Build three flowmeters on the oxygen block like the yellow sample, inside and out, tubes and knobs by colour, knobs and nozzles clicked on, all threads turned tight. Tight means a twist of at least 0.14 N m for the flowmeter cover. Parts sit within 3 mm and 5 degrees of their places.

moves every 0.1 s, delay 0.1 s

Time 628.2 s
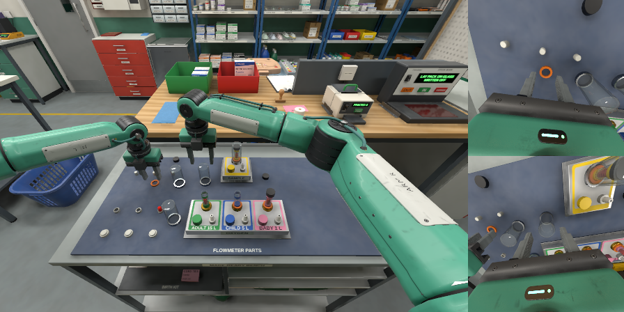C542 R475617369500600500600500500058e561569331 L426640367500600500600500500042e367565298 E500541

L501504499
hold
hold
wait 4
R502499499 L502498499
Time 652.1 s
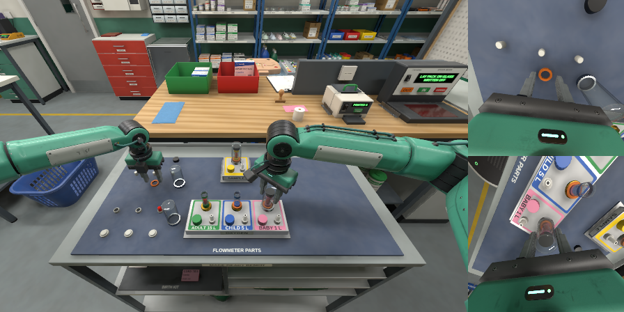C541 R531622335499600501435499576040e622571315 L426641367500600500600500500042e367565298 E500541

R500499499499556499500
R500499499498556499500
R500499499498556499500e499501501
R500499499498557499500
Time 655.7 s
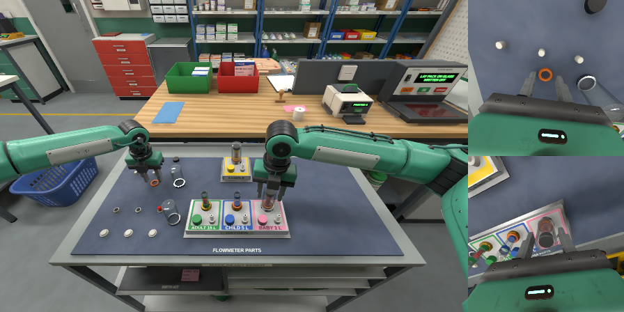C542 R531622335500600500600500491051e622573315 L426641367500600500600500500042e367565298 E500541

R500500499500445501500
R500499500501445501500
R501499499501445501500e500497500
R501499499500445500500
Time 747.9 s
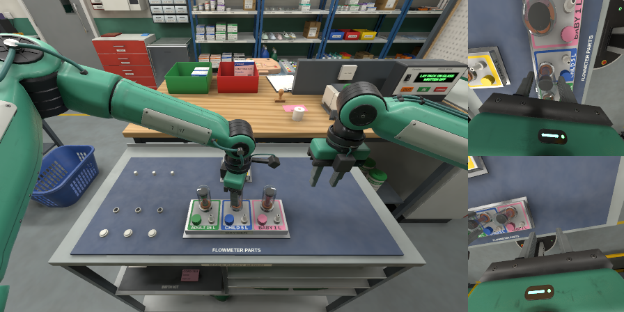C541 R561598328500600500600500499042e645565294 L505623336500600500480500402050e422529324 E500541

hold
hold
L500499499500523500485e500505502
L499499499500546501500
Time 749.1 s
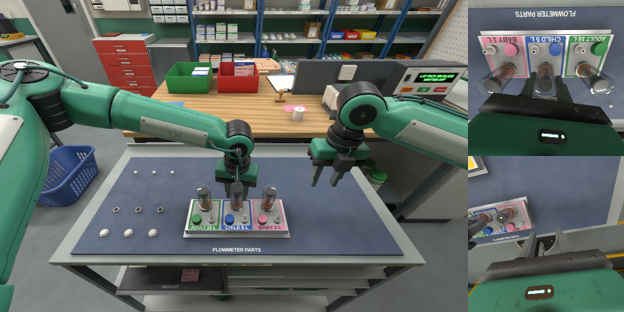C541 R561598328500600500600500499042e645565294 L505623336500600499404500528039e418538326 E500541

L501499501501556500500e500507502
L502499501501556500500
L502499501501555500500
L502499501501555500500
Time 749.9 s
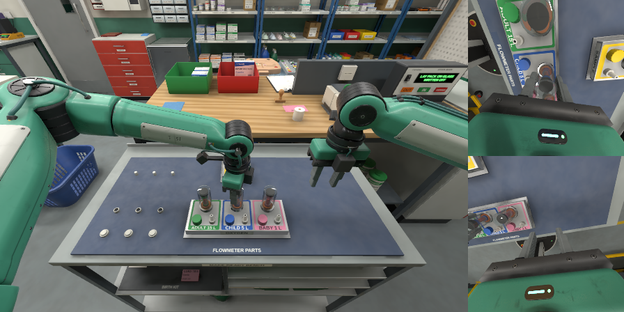C542 R561598328500600500600500499042e646565294 L505624336499600499537501593039e416545327 E500541

L503499499500556500500
L502499498500556500500
L502499498500556500500e500505501
L502499498500556500500
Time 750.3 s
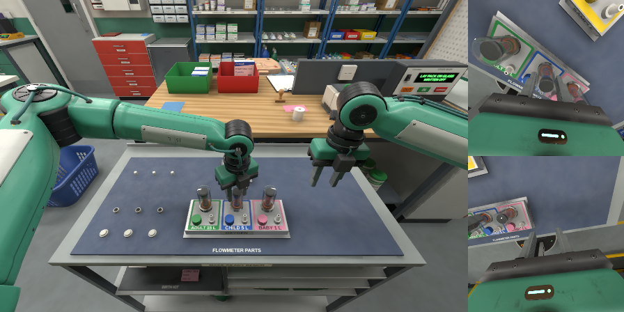C542 R561598328500600500600500499042e645565294 L505624336500600500593501536039e416548327 E500541

L501499497500555500500
L501499497500555500500
L500499497500556500500e501505501
L500499497500556500500
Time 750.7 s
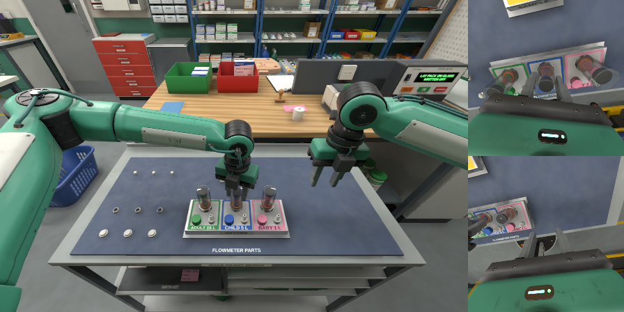C542 R561598327500600500600500499042e645565293 L505624336500600500590500456039e415550327 E500541

L499499498500556500500
L499499498500552500500
L499499498501533500500
hold
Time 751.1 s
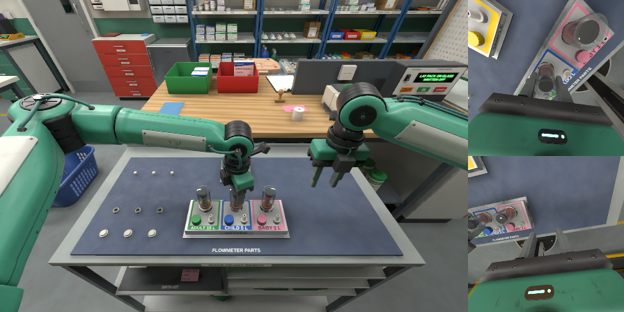C542 R561598328499600500600501499042e645565294 L505624336500600499534499406039e414553328 E500541

L498499499
hold
L498499499501500500511
hold
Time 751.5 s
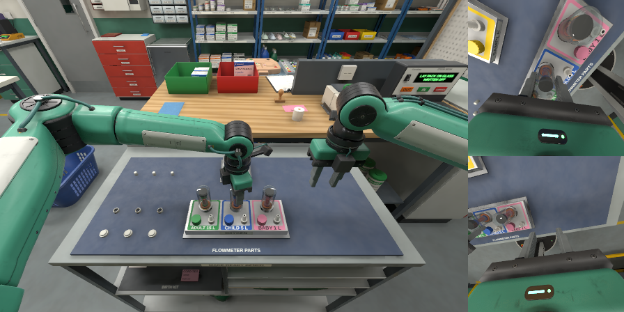C542 R561599328499600500600501499042e645565294 L505624336500600499529499404041e414553328 E500541

hold
hold
L500499499500496500500
L500499499500478500500e502496500
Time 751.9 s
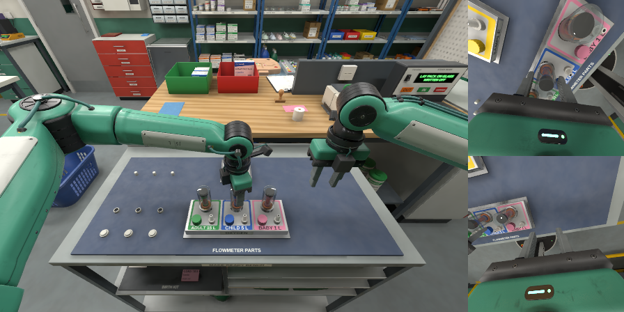C541 R561598328500600500600500499042e645565294 L505624336500600500530500405050e414553328 E500541

L499499499500458500500
L499499499500448500500
L499499499500447499500e502497500
L500499499500447499500
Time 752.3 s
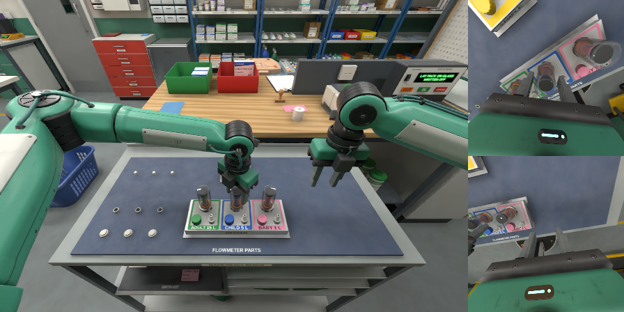C541 R561598328500600500600500499042e645565294 L505624336499600500579500439050e415551328 E500541

L499499499500447499500
L499499499500446500500e503496500
L499499499500446500500
L500499499500447499500
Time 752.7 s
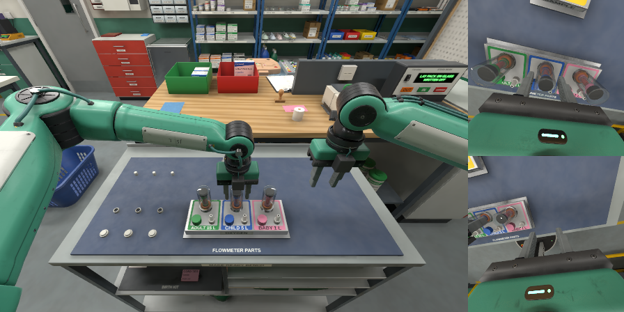C542 R561598328500600500600500499042e645565294 L505624336499600500599501514050e416549327 E500541

L499500499500447499500e500494499
L499499499500447499500
L499498499500447500500
L499499499500446500500
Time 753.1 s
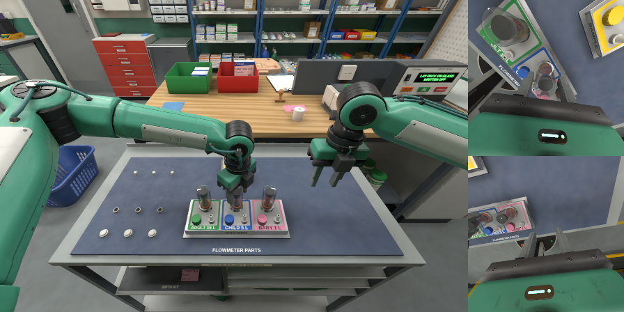C541 R561598328500600500600500499042e645565294 L506624336500600500560500580050e416546327 E500541

L499500499500446499500e501494499
L499500499500447499500
L499499499500447500500
L500499499500447500500
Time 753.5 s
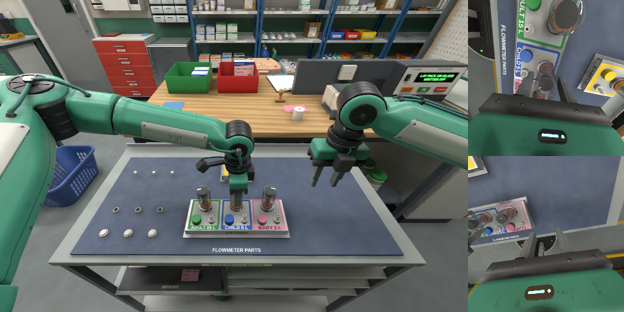C541 R561598328500600500600500499042e645565294 L505624336500600500484500599050e417544327 E500541

L500499499500446500500
L499499499500446500500e503492499
L499499499500447500500
L499499498501447499500
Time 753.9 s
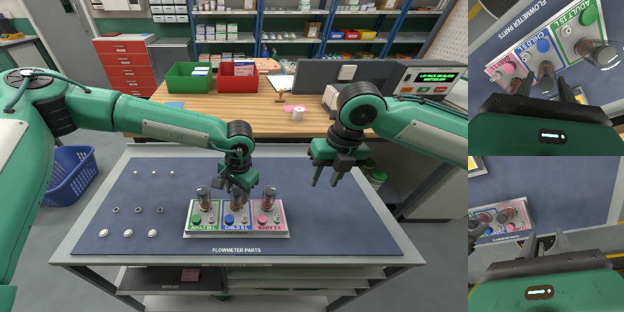C541 R561598328500600500600500499042e645565294 L506624336500600499413500549050e418540326 E500541

L499500498501447499500e504493499
L499499499500447500500
L500499499500447500500
L499499499500446500500e505491498
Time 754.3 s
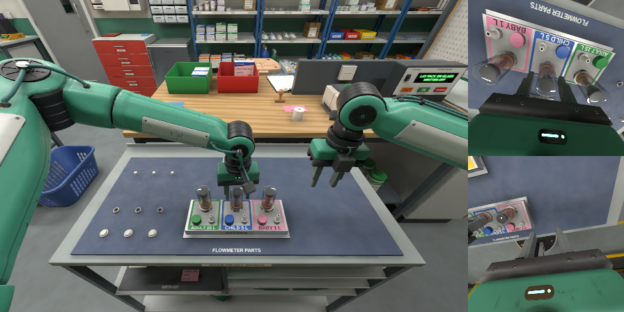C541 R561598328500600500600500499042e645565294 L506624336500600500402500482050e419537326 E500541

L499499499500450499500
L499499499500469499500
L499499499500489500500
hold
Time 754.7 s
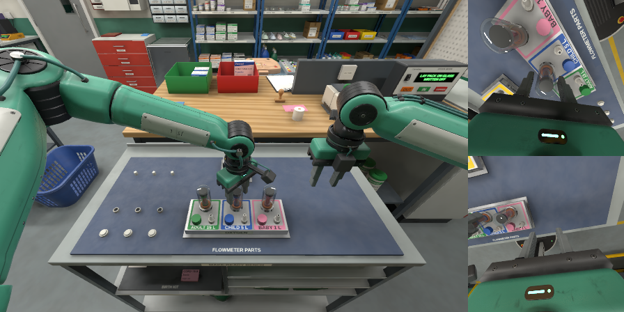C541 R561598328500600500600500499042e645565294 L505624336500600500427500431050e420534325 E500541

L499499499500500500500
L499499499500504500485
L499499499500522500500
L499499499500541500500
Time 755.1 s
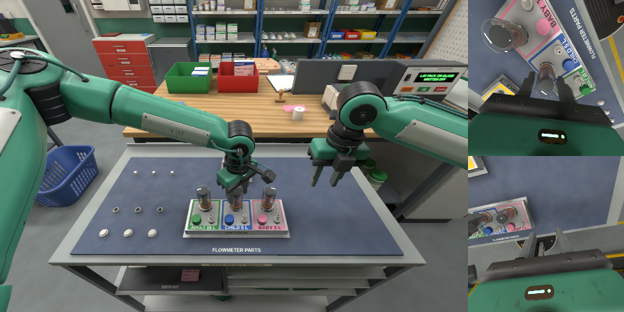C541 R561598328500600500600500499042e645565294 L505624336499600500424499436039e420534325 E500541

L501499500500550500500
L501499500500552500500e497508502
L501499501500553500494
L501499501500553500500
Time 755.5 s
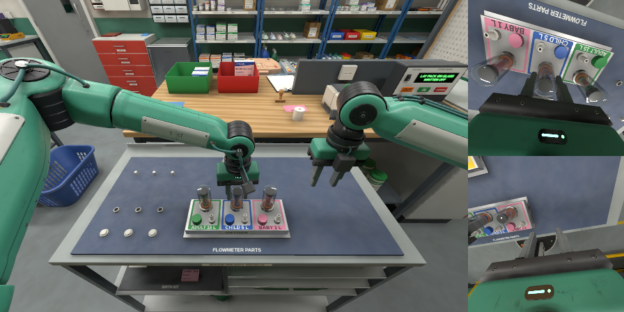C541 R561598328500600500600500499042e645565294 L505624336500600500400500503039e419537326 E500541

L501499501500553500500
L502499501500553500500
L502499501500552500500e500507502
L502499501500552500500
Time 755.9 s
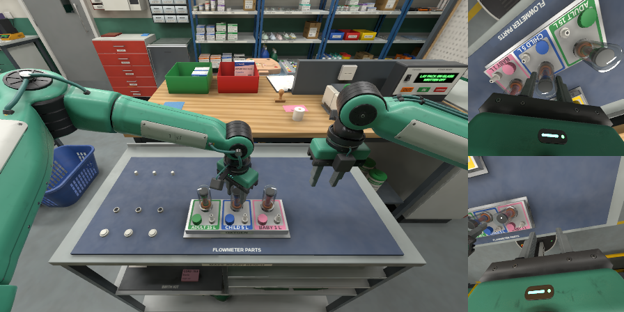C541 R561598328500600500600500499042e646565294 L505624336500600500431500572039e418542326 E500541

L502499500500553500500
L502499500500553500500
L503499500500553500500e500505501
L503499500501553500500
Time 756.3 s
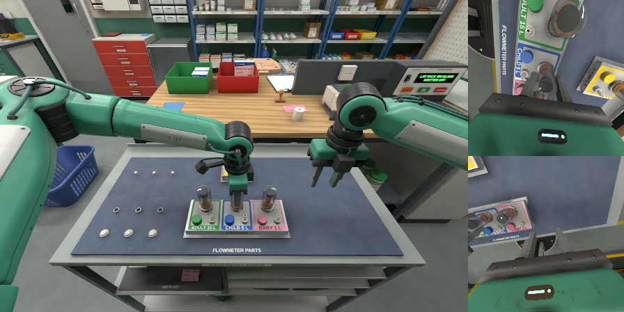C541 R561598328500600500600500499042e646565294 L505624336500600499511501599039e416545327 E500541

L503499499501553500500
L503499499501552500500
L502499499501552500500
L502499499501553500500
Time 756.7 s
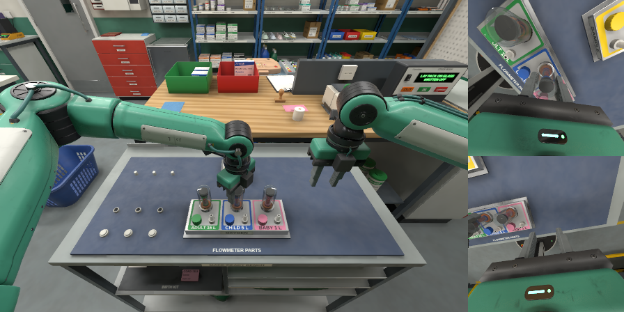C542 R561598328500600500600500499042e645565294 L505624336500600499571500571039e416547327 E500541

L502499499501553500500e502503501
L502499498501553500500
L502499498501553500500
L501499498501552500500
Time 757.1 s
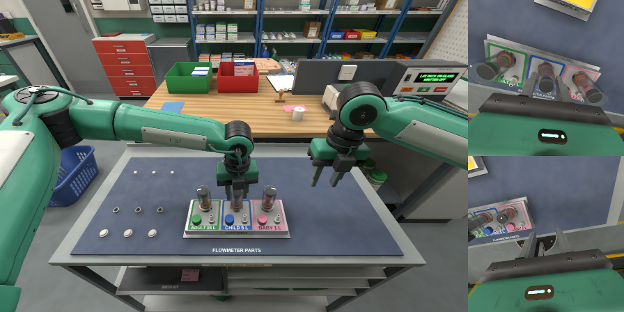C542 R561598328500600500600500499042e645565294 L505624336500600499600500500039e415549327 E500541

L501499498501548500500
L501499498501543500500
L500499499501537500500e500500500
L501499499501533500500
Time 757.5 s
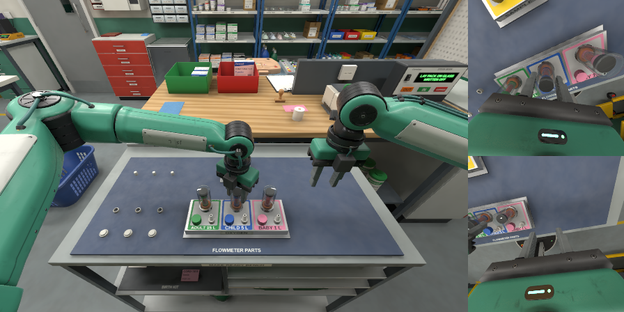C542 R561598328500600500600500499042e645565294 L505624336500600500580500439040e415551327 E500541

L500499499500528500500
L500499499500521500500
L500499499500513500500
hold
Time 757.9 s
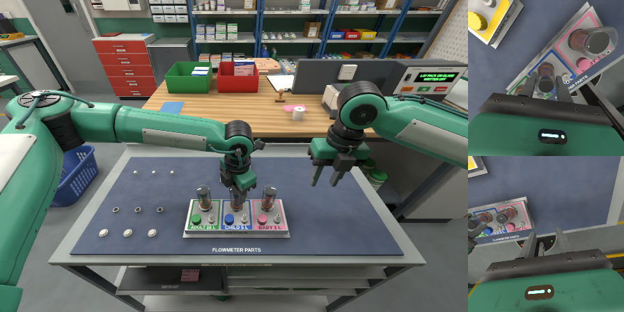C542 R561598328500600500600500499042e645565294 L506624336500600499556500417040e415551327 E500541

hold
L499499498501502500512
hold
L499499499500502500500
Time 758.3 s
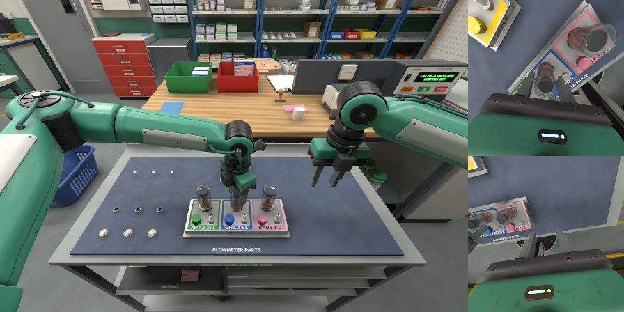C542 R561598328500600500600500499042e645565294 L506624336500600500554500416052e415551327 E500541

hold
L499499499
L499493499
L499486499
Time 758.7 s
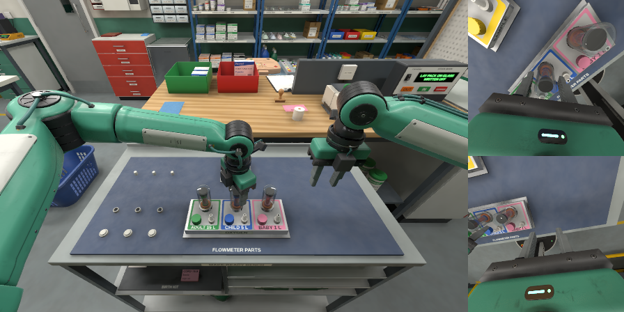C542 R561598328500600500600500499042e645565294 L506624336500600500552500415052e415551327 E500541

L499477499500495500500
L498470498500490500500
L491469497500487500500
L483471495500485500500
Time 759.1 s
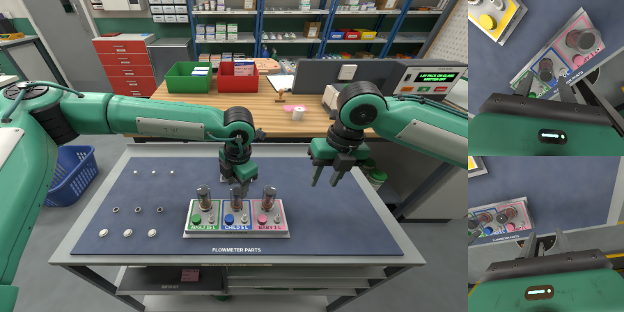C542 R561598328500600500600500499042e645565294 L505614336500600500560500420052e414547327 E500541

L471472492500484500500e473482487
L462473490500483500500e464481482
L459474488500483500500
L460477488500483500500
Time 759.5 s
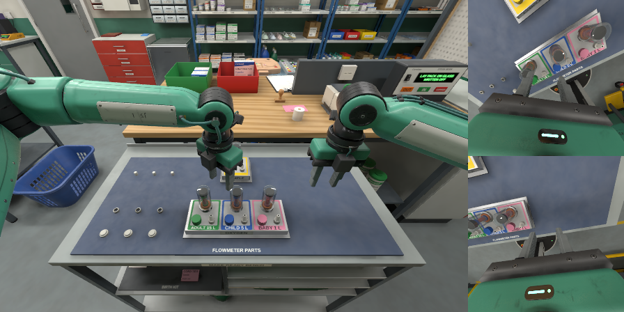C541 R561598328500600500600500499042e645565294 L492602333500600500578500437052e403539321 E500541

L466484490500484500500
L472491493500486500500
L482500495500489501500
L492505497500493501500
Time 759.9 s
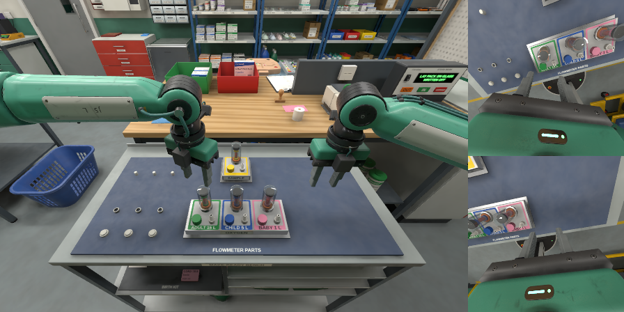C541 R561598328500600500600500499042e645565294 L479597329500600500590500456052e389536313 E500541

L498505499500496500500
hold
hold
hold
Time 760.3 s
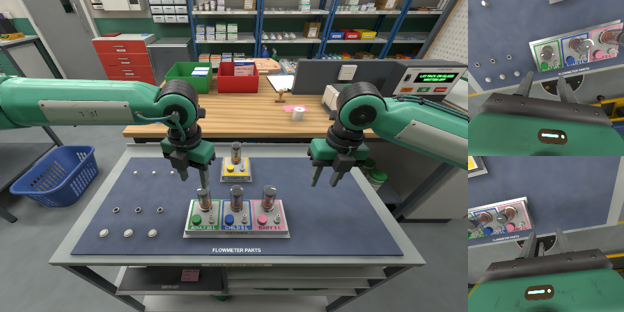C541 R561598328500600500600500499042e645565294 L478598329500600500592500461052e387537311 E500541

hold
hold
hold
hold
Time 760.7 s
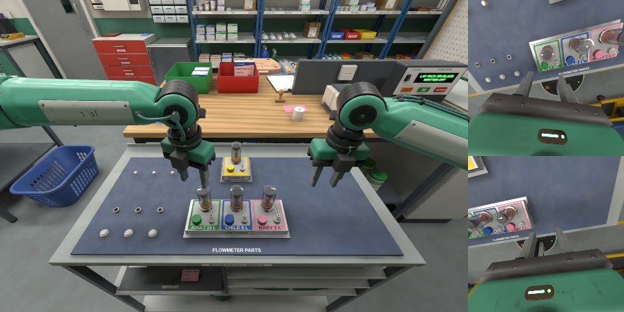C541 R561598328500600500600500499042e645565294 L478598329500600500592500461052e387537312 E500541

hold
hold
hold
hold
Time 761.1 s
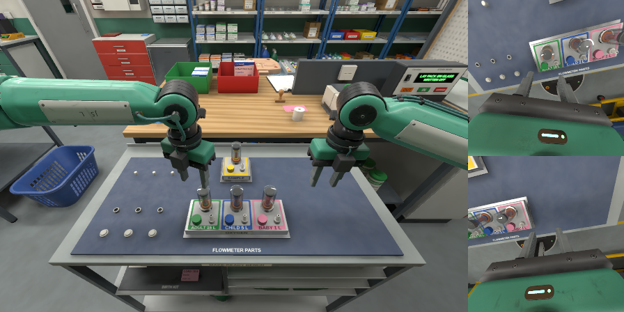C541 R561598328500600500600500499042e645565294 L478598329500600500592500461052e387537312 E500541

done
